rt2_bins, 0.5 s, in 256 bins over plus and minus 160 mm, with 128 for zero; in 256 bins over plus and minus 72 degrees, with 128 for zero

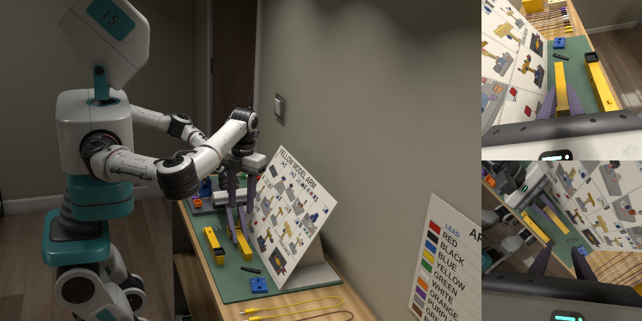R 423 -297 1006, 0 0 -100, 65 -76 0, 50. L 450 -216 831, 1 -73 -68, -100 0 0, 24. Base. Camera 40 -1506 1706, 27 87 -40, 96 -29 3

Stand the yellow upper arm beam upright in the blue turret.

0 128 128 128 128 128 128 155 127 134 158 129 119 119 231 128 128 128
